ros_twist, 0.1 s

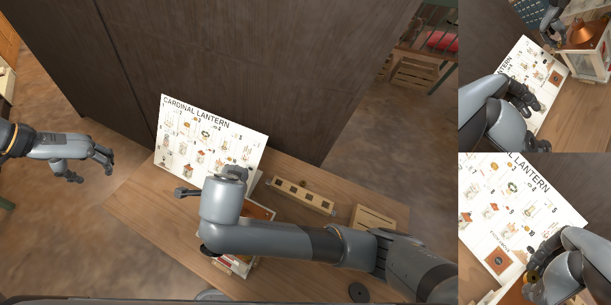R 392 6 1067, 0 1 -100, 97 -25 0, 16, tips 16 29 123, 25 63 125, 6 61 124, -14 43 56. L 385 329 1168, 0 1 -100, -50 87 1, 45, tips 17 -16 123, 26 -77 125, 6 -77 125, -13 -40 66. Base. Head 1 53. Camera 124 1 1600, 60 1 -80, 2 -100 0

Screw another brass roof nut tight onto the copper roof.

right_twist: {linear: {x: 0.002, y: 0.002, z: 0.021}, angular: {x: 0.01, y: -0.02, z: 0.84}}
right_gripper: {position: 0.002}
right_thumb: {thumb_x: -0.010, thumb_y: -0.070, thumb_z: 0.015}
right_index: {index_x: 0.005, index_y: 0.037, index_z: 0.010}
right_middle: {middle_x: 0.000, middle_y: 0.036, middle_z: 0.010}
right_ring: {ring_x: 0.000, ring_y: 0.000, ring_z: 0.000}
left_twist: {linear: {x: 0.000, y: 0.000, z: 0.000}, angular: {x: 0.00, y: 0.00, z: 0.00}}
left_gripper: {position: 0.045}
left_thumb: {thumb_x: 0.000, thumb_y: 0.000, thumb_z: 0.000}
left_index: {index_x: 0.000, index_y: 0.000, index_z: 0.000}
left_middle: {middle_x: 0.000, middle_y: 0.000, middle_z: 0.000}
left_ring: {ring_x: 0.000, ring_y: 0.000, ring_z: 0.000}
cmd_vel: {linear: {x: 0.000, y: 0.000}, angular: {z: 0.00}}
head: {pan: 0.00, tilt: 0.00}
